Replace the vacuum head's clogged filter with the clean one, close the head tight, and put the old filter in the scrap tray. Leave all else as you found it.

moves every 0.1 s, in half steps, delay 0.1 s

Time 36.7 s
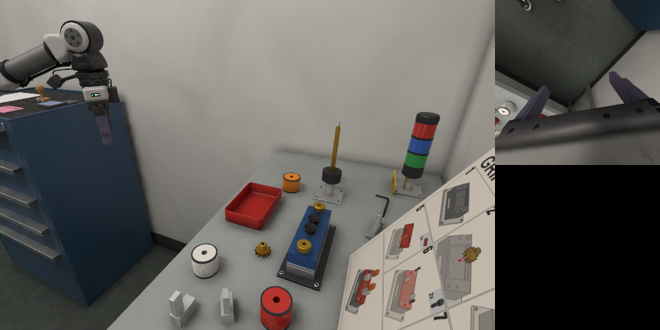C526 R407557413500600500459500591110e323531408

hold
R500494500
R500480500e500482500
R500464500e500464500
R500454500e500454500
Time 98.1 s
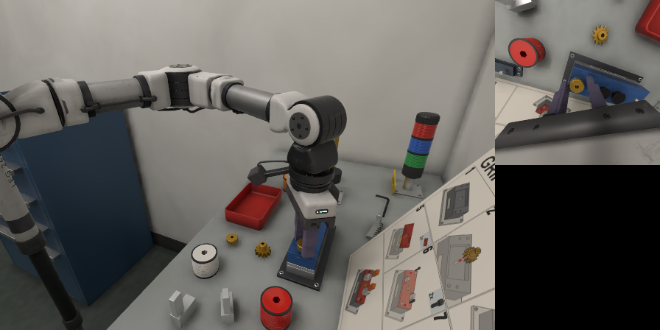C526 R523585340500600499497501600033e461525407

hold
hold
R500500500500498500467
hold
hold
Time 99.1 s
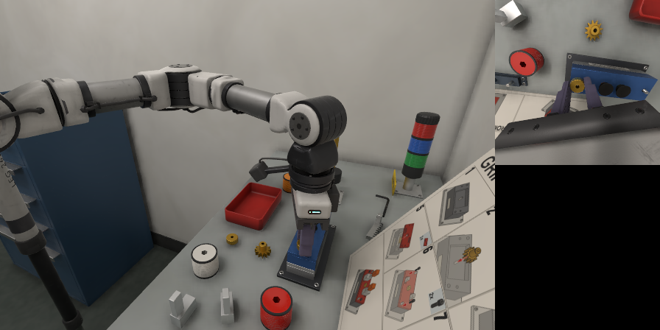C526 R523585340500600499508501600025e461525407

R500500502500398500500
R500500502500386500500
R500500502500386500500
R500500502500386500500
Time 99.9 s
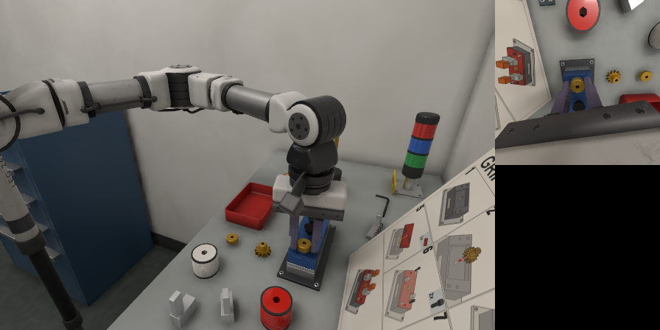C526 R523585340501600500402501517025e461526407

R500500502500386500500
R500500502500386500500
R500500502500384500500e499504504
R500500502498384500500
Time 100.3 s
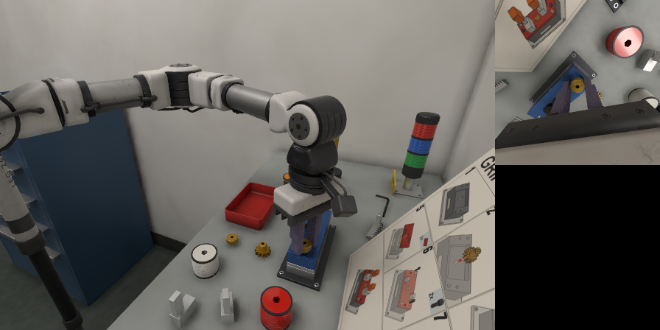C526 R523585340501600500421501439025e461525407

R500500502498386500500
R500500502500386502500
R500500502500386502500
R500500502500386500500
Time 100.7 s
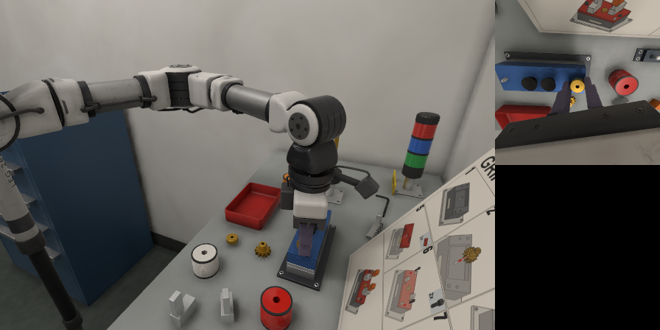C526 R523585340501600500493500400025e461525407

R500500502500386500500e499504504
R500500502500386500500
R500500502500386500500
R500500502500384500500
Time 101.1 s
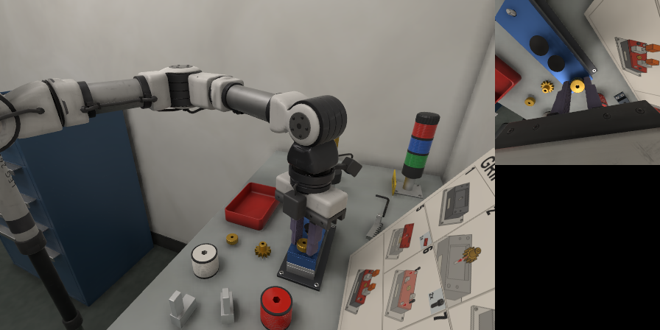C526 R523585340500600500569500428025e461525407

R500500502500384500500
R500500502500386500500
R500500502500412500500e500504502
R500500502500456500500
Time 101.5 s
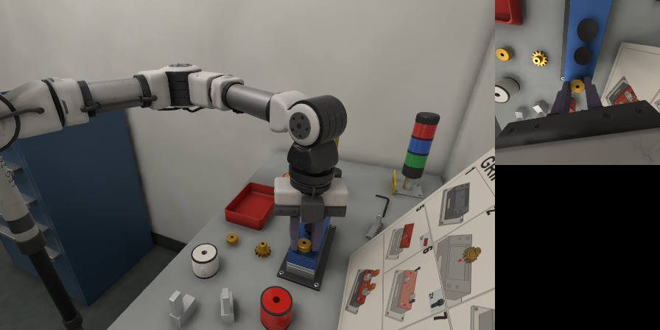C526 R523585340500600500600500504025e461525407

R500500502500486500500
hold
hold
R500500502500500500514
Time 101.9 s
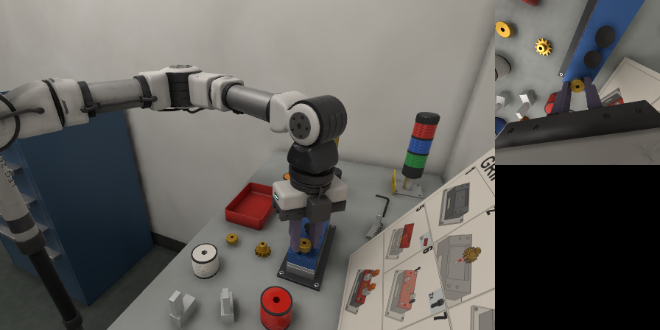C526 R523585340500600500597500523025e461525407

R500500502500500500508
hold
hold
R500500500500524500500
R500500500500570500500
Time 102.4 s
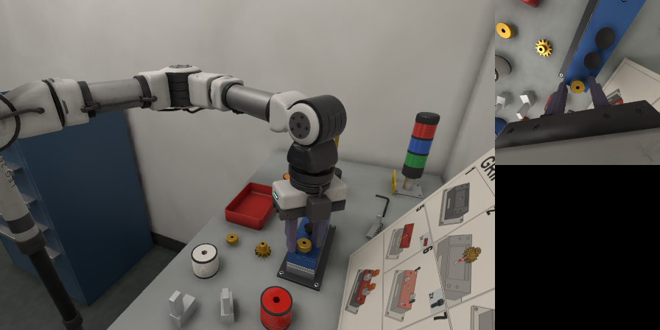C526 R523585341500600500597500523039e461525407

R500500500500602500500
R500500500500612500500
R500500498500612500500
R500500498500612500500e500504502
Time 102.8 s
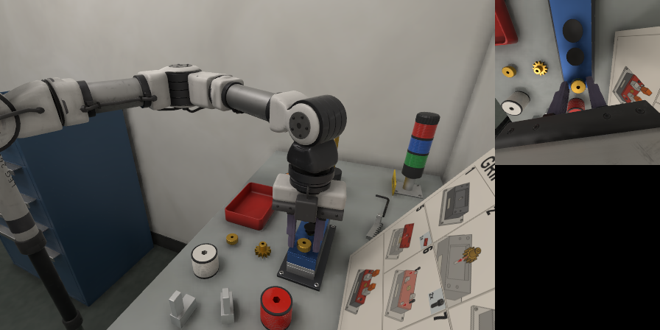C526 R523585341500600500592500460033e461525407

R500500500500614500500
R500500500500614500500
R500500500500612500500
R500500500500612500500
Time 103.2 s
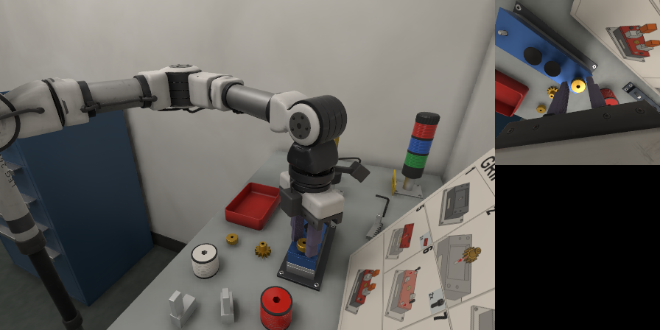C526 R523585340500600500521500402033e461525407

R500500500500612500500
R500500500500614500500e499506504
R500500500500614500500
R500500500500612500500
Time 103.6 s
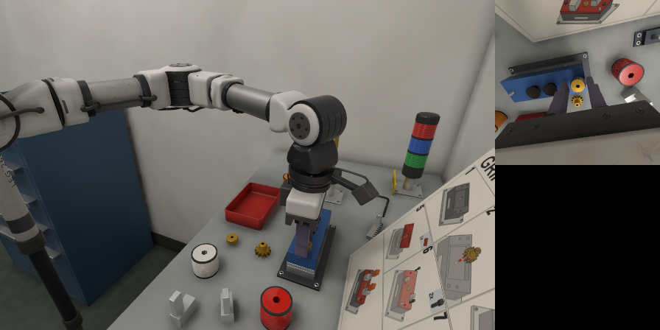C526 R523585340500600500442500419033e461526407

R500500500500612500500
R500500500500614500500
R500500500500614500500
R500500500500612500500e500504502
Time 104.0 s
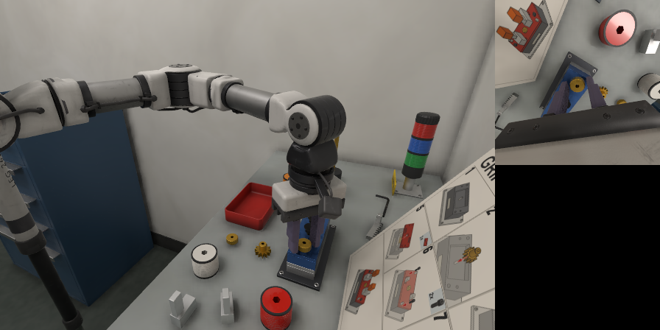C526 R523585340501600500401501489033e461525407

R500500500500612500500
R500500500500612500500
R500500500500612500500
R500500500500614500500
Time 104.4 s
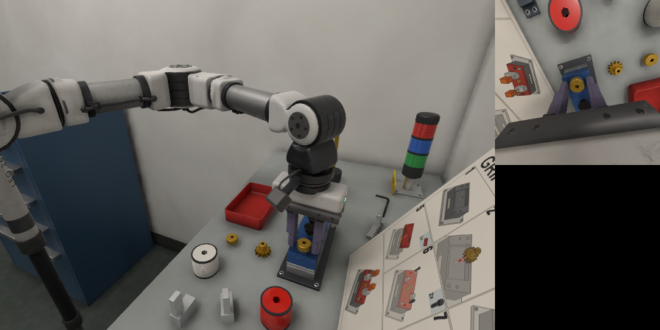C526 R523585340501600499425501566033e461525407

R500500500502614500500e502504498
R500500500502612500500
R500500500500588500500
R500500500500544500500
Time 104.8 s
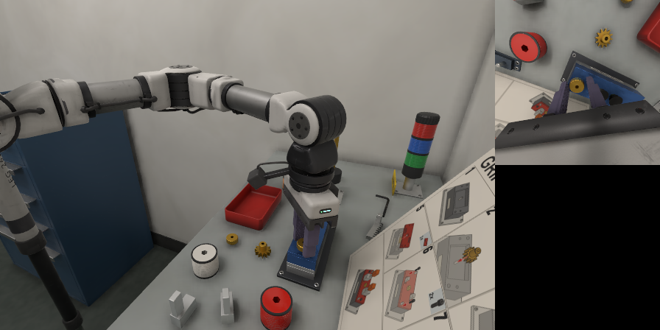C526 R523585340500600500497500600033e461526407

hold
R500500500
R500500500500500500467
hold
hold
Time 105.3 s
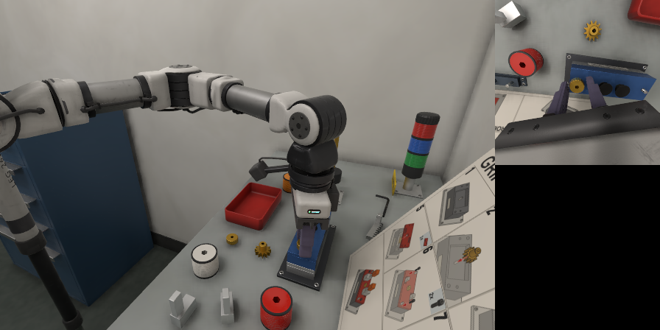C526 R523585340500600500508500600032e461525407

hold
hold
hold
R502500502500474500500
R502500502500430500500
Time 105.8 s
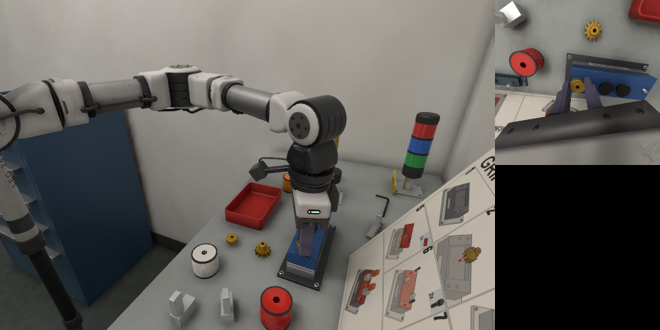C526 R523585340500600500507500600024e461525407

R502500502500398500500
R500500502500386500500
R500500502500386500500e500504502
R500500502500386500500
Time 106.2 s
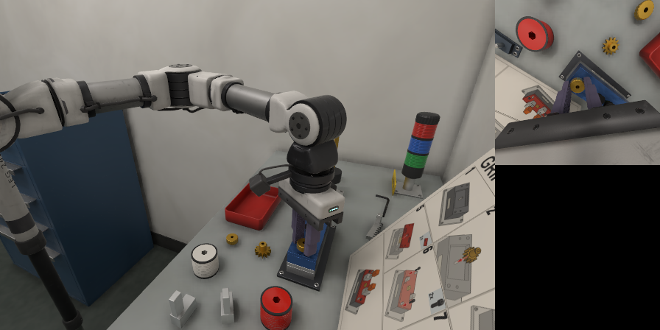C526 R523585340500600500447501585024e461525407

R500500502500386500500
R499500504500386500500
R499500504500384500500
R499500504500384500500
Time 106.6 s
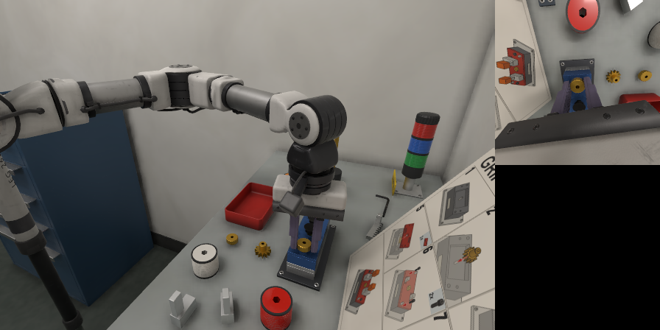C526 R523585340500600499400500507024e461525407

R499500504500386500500e500504502
R499500504500386500500
R499500504500386500500
R500500502500386500500
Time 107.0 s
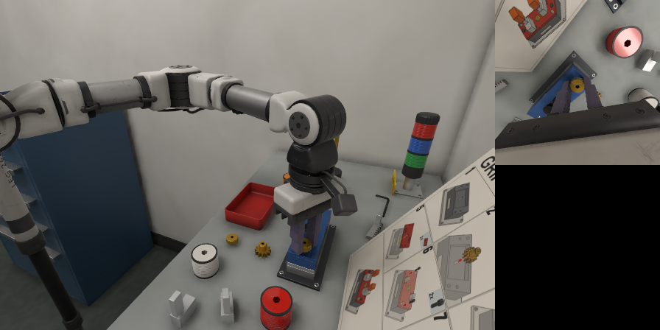C526 R523585340501600499428500431024e461525407

R500500502500386502500
R500500502500384502500
R500500502500384500500e502502500
R500500502500386500500
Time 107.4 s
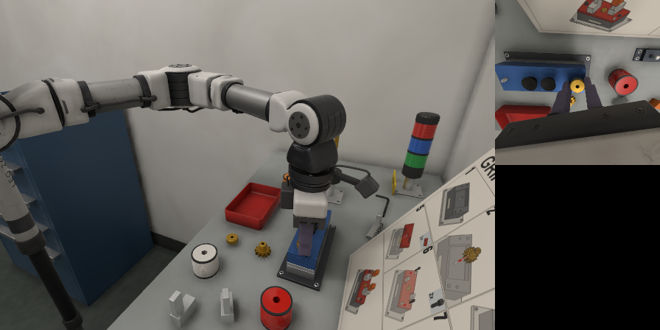C526 R523585340501600499504499400024e461525407

R500500502500386502500
R500500502500386502500
R500500502500386500500
R500500502500388500500
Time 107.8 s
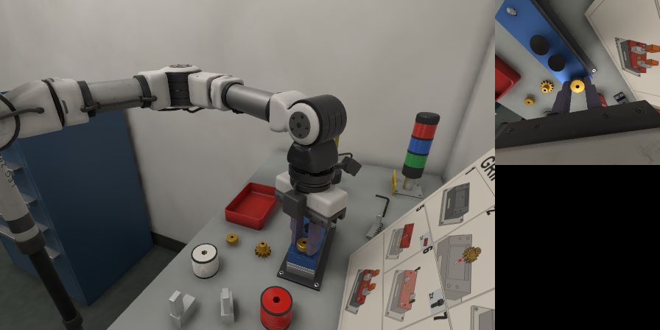C526 R523585340500600499570499429024e461525407

R500500502500388500500e500504502
R500500502500386500500
R500500502500410500500
R500500502500456500500
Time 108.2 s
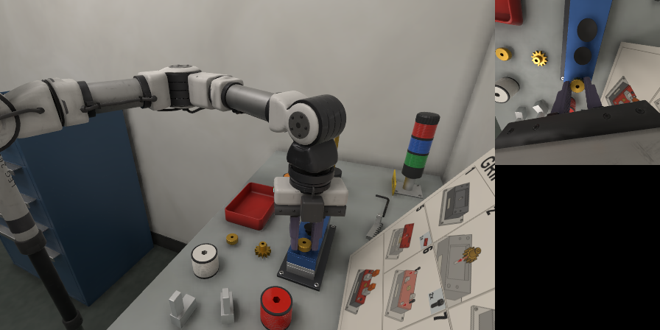C526 R523585340501600499600499504024e461525407

hold
hold
R500500502500500500514
R500500502500500500509
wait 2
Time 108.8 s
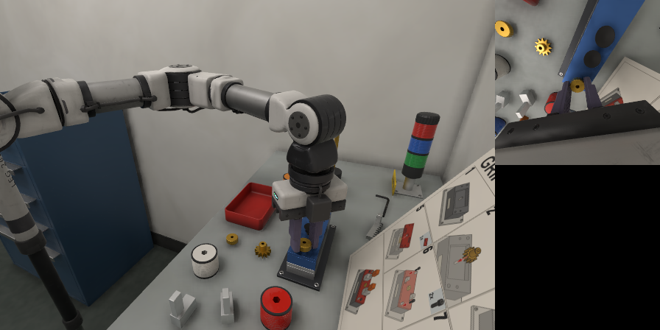C526 R523585340501600499597499523024e461525407

hold
hold
R500500500500508500500
R500500500500546500500
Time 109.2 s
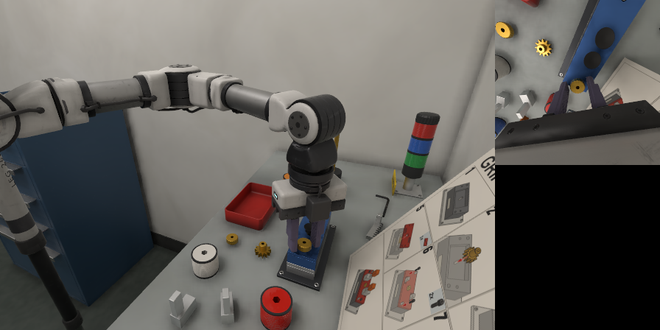C526 R523585341501600499597499523033e461525407

R500500500500588500500
R500500500502610500500
R500500500502614500500
R500498500500612500500e500504502
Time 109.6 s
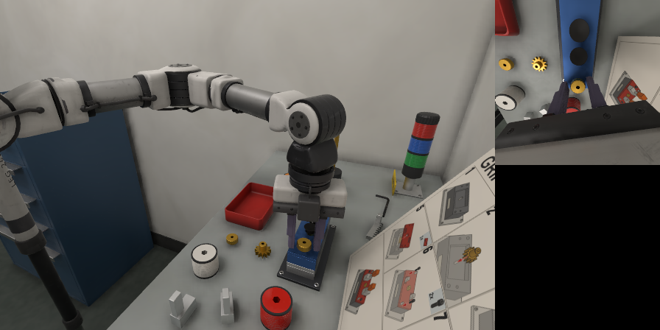C526 R523585341500600500592500460033e461525407

R500498500500612500500
R500500500500614500500
R500502498500614500500
R500500500500612500500
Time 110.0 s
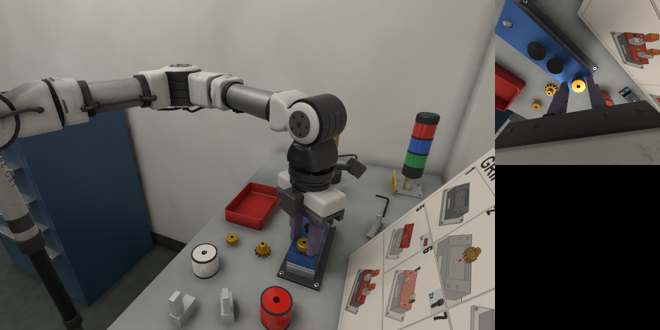C526 R523585341500600500541500409033e461525407

R500500500500612500500e500504502
R500500500500612500500
R500500500500614500500
R500500500500614500500
